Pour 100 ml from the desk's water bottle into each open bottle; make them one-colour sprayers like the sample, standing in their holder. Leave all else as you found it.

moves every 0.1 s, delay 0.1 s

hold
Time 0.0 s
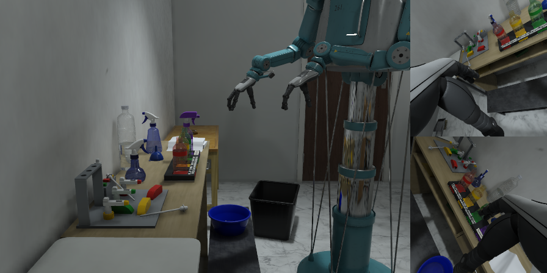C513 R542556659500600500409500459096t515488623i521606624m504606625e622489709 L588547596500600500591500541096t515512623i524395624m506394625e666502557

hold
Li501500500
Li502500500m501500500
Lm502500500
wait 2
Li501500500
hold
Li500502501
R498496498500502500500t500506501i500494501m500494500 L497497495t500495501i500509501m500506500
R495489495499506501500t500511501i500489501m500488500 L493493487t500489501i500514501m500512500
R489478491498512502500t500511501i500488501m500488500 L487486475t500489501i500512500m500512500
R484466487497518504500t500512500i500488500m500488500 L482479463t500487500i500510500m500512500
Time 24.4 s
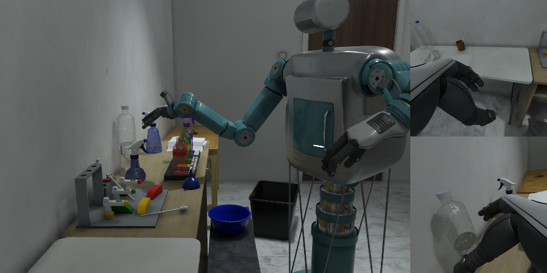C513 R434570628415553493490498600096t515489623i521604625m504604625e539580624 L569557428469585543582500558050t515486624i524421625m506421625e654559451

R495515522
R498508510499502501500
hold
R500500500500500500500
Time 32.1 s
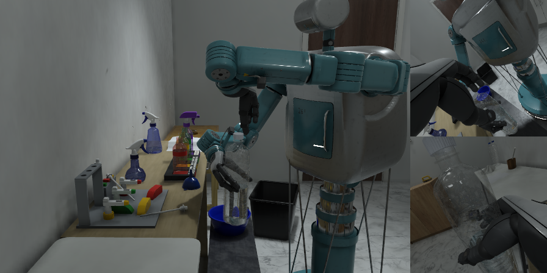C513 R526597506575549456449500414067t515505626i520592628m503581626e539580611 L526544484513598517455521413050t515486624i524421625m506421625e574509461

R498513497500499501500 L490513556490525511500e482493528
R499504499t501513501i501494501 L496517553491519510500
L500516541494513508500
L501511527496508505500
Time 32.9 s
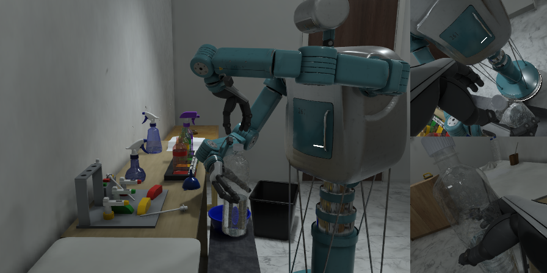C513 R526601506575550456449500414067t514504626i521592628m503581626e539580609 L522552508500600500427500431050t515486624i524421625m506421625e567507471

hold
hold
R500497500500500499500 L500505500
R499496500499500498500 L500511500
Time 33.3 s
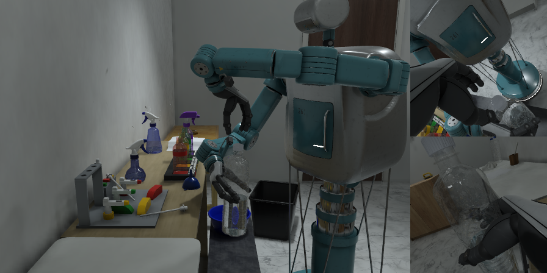C513 R526601506575549456449500414067t514504626i521592628m503581626e539580609 L522553508500600500427500431050t515486624i524421625m506421625e567508471

R499495499498500498500t503514501 L500514500500500501500
R499496499498500498500 L499513501
R500497500 L499508501
hold
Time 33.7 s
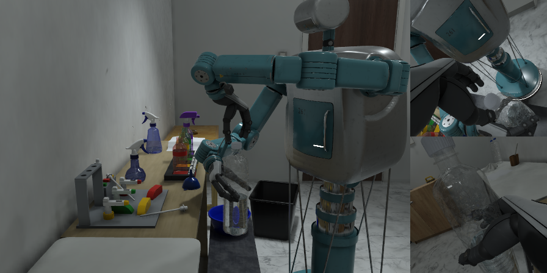C513 R526600505577546455450500414067t514504626i521592628m503581626e539580609 L522558508500600500427500431050t515486624i524421625m506421625e567511471

hold
hold
R499500500 L501506499t500497500i500503500m500503500
R499500500499500500500 L501512499i500501500m500501500
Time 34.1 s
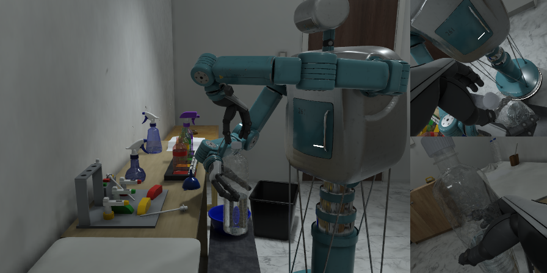C513 R526600505577546455449500414067t514504626i521592628m503581626e539580609 L522559508499600500427500431049t515485624i524421625m506421625e567511470

L501515499500499499500t500490499i500505500m500505499
L500513500t500497500i500503500m501503500e500503500
L500507500500500500500t500492499i500505499m500505499
Lt500502500i500501500m500501500
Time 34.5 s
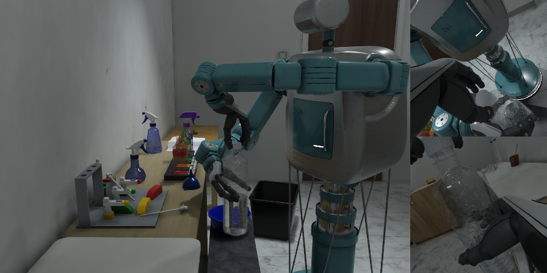C513 R526600505577545455449499414067t514504626i521592628m503581626e540580608 L522564508500600500428500431038t515479624i524426625m506426625e567513470

L501500500
Rt504514501i499494500 Lt500500501i500501501m500502501
Lt500497500i500505500m500504500
Lt500496500m500504500
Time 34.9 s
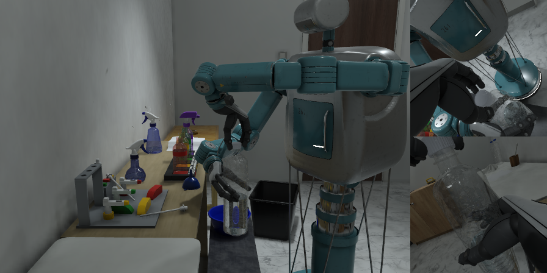C513 R526600505577545455449499414065t515506626i520590627m503582626e540580608 L522564508500600500428500431036t515479624i524428626m506428625e567513470

Lt499500500i500506500m500505500
L500500501t500501500i500505500m500504500
Li500505500m500504500
Li500506500m500505500
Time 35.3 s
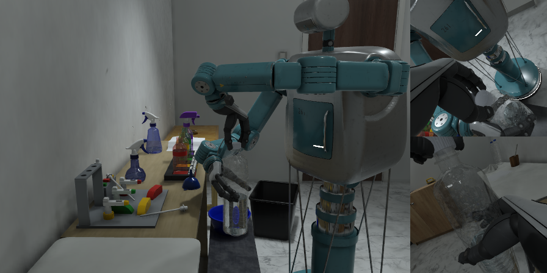C513 R526600505577545454449499414066t515506626i520590627m503582626e540580609 L522564508500600500428500431030t515479624i524434625m506433625e567513470

Li500505500
Li500505500m500505500
Li500501500m500505500
Rt501513501i501496501m501494499 Lm500505500
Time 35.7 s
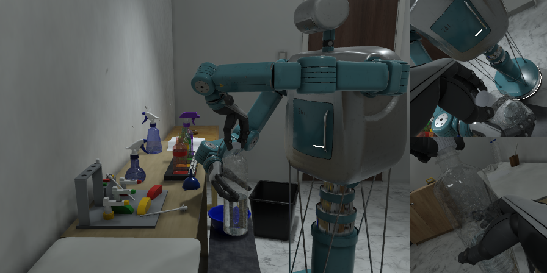C513 R526600505577545454449499414066t515506626i519590627m503582626e540580608 L522564508500600500428500431027t515480625i524438626m506439625e567513470

Lm500505500
Lt500492499i499505499m500501499
Lt501483497i499509497m500505497
Lt501480496i498510497m500506496
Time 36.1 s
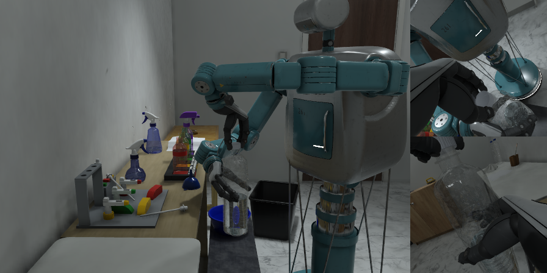C513 R526600505577545455449499414067t515506626i520592627m504582626e539580608 L522564508500600500428500431024t515479624i524439626m506440625e567513470

Lm500507497
Li498510497m500508497
Li498511497
hold
hold
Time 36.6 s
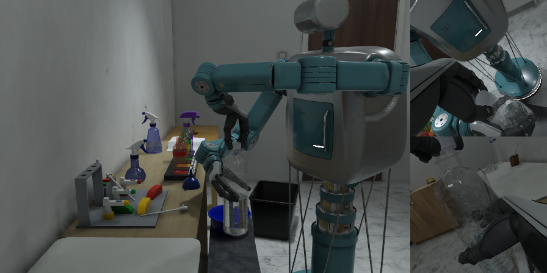C513 R526600505577545455449499414067t515506626i520592627m504582626e539580608 L522564508500600500428500431023t515478625i524439626m507441625e567513470

Lt502481495
hold
Rt501510501i501496501m500495499
Rt501508501i501497501
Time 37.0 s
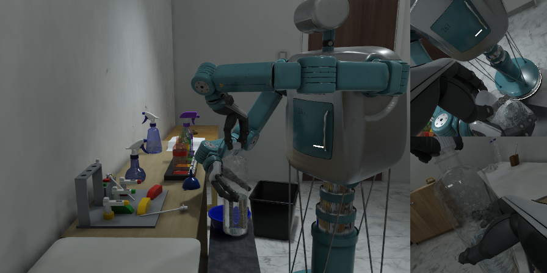C513 R526600505577545455449499414067t514505626i520593627m504583626e539580608 L522564508500600500428500431023t515478624i524439626m507441625e567513470

Rt501506501i501498501m500496499
Rt501508501i500496501
R500499501t502511501i500493501
Rt502514501i500491501m501495499
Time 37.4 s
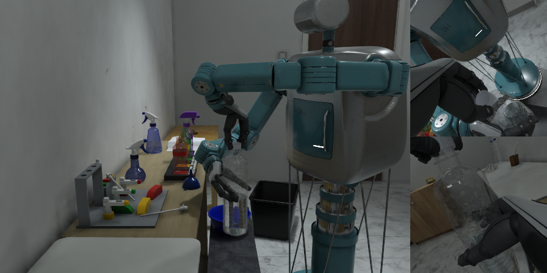C513 R525600505577545455450499414071t514503626i520595627m503583626e539580608 L522564508500600500428500431023t515478624i524439626m507441625e567513470

Rt502515501
R500500500499500500500t501510501i500495501m500496500
R500500500498500497500t500502500i500500501m500498500
R500499499496500493500t500498500i500502500m500501500
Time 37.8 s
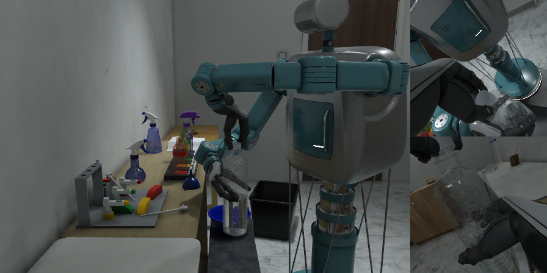C513 R525600505578543454450499414070t514504626i520595627m504583626e540581608 L522564508500600500428500431023t515478624i524439626m507441625e567513470

R501499499492500488500m500501500 Lt502480496i498512496m499509496
R501500498489500483500
R501500498488500481500t501505501 Lt503480495
R501501498489500482500 Lt503479495
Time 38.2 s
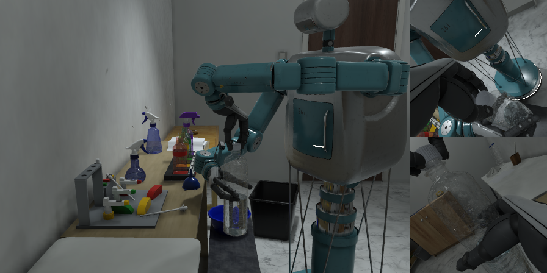C513 R526598504585518450450499414078t513496625i520596627m504583626e543581603 L522564508500600500428500431023t514478625i524439626m507441625e567513470

R502501499491500486500t501508502i500498500 Lt504478494i498513495m499510495
R501501499494501490500t502499500i501508498m501496499 Lt504475493i498514495m499511495
Rt502498500m501494499
R500502501500500498500t502498500i500507498m500494499
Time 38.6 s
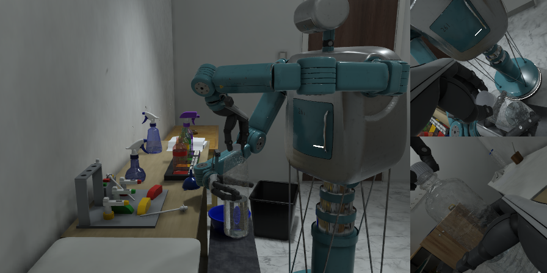C513 R526598504586501449449499414081t515494625i521601626m504580626e545581599 L522564508500600500427500431022t514477625i525440626m506441625e567513470

Ri500502499m500500499
Rt499510502i500495501m500498499
Rt499521503i500489503m500495499
Rt499526502i499485503m500491498
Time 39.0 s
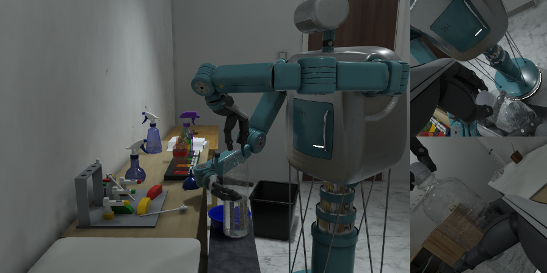C513 R526598504586500449449500414077t515498626i521599626m504581625e545581599 L522564508500600500428500431022t515477625i525440626m506441625e567513470

Rm500489498
Rt500517501
Rm500489497
Ri500494501
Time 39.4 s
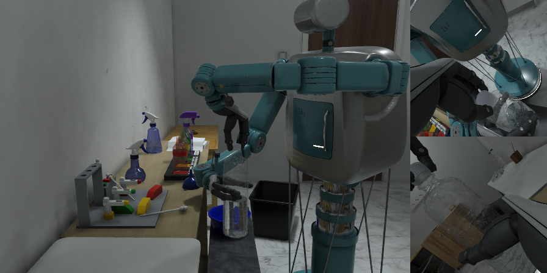C513 R526598504586500449449500414065t515505626i520593627m504579625e545581599 L522564508500600500428500431022t515477625i525439626m506441625e567513470

Lt505475493
Lt502487497i498507497m500505497
Lt499500500i500501500m500501500
Lt500501500i500499500m500499500
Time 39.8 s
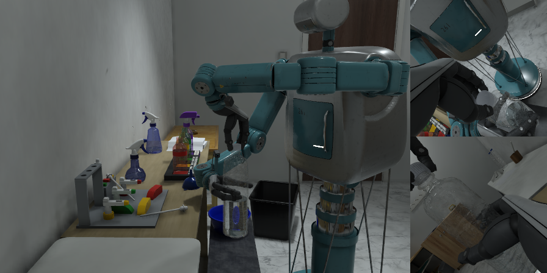C513 R526598504586500449449500414065t515505626i521592627m504579625e545581599 L522564508500600500428500431023t515478625i525439626m506441626e567513470

Rt498513501m500490498 Lt500501500i500499500m500499500
Lt500501500i500498500m500498500
Lt500503500i500498500m500497500
Lt500504500i500491499m500490500
